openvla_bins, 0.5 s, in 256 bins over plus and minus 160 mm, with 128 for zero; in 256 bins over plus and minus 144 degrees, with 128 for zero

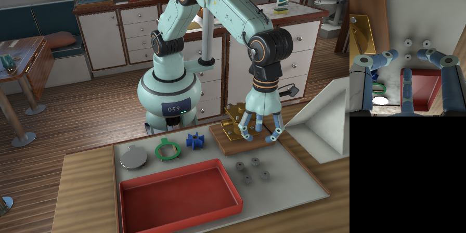R 239 49 718, 9 82 57, -23 57 -79, 40, tips 0 -28 146, 24 14 147, -24 14 147. Base. Camera 593, -8 -82 -56

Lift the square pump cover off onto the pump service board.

118 80 156 123 88 100 71 128 128 128 128 128 128 128 128 128 128 128 128
